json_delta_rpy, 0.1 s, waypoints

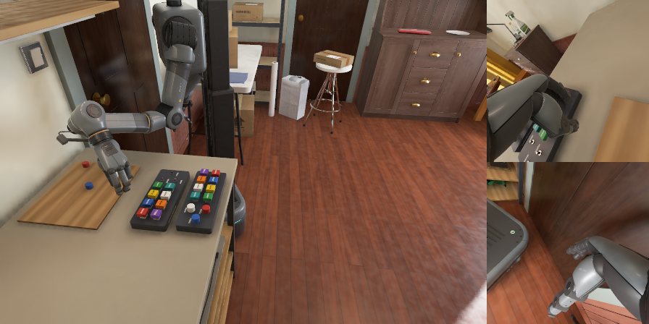R 28 -368 568, -25 1 -97, 97 0 -25, 96, tips 17 -13 122, 29 106 123, 6 107 125, -18 107 121. L 381 577 903, 1 1 -100, 43 -90 -1, 33, tips 17 -22 123, 26 -71 125, 6 -71 124, -13 -40 67. Base. Camera 271 1337 1468, -30 -76 -58, -93 36 1

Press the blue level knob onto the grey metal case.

{"right": {"position": {"x": 0.1, "y": 0.2, "z": 0.1}}, "left": {"position": {"x": 30.6, "y": -43.6, "z": -0.1}, "rotation": {"roll": -0.4, "pitch": 0.2, "yaw": -18.0}, "thumb": {"thumb_x": 0.1, "thumb_y": 0.3, "thumb_z": 0.0}, "index": {"index_x": 0.1, "index_y": -0.5, "index_z": 0.0}, "middle": {"middle_x": 0.0, "middle_y": -0.2, "middle_z": 0.0}, "ring": {"ring_x": 0.0, "ring_y": 0.0, "ring_z": 0.1}}}
